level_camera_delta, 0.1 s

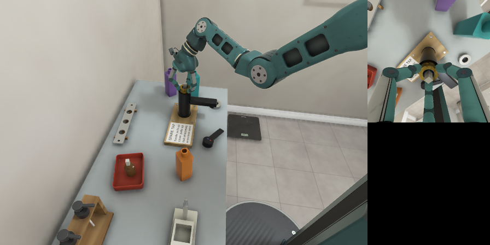R 13 540 726, 1 100 0, 99 0 13, 35, tips 0 -26 151, 22 13 151, -22 13 152. Base. Camera 713, 1 72 69, 100 -1 0

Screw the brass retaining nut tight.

R500499499501556500485t500505499i494497498m507496498 B500500500
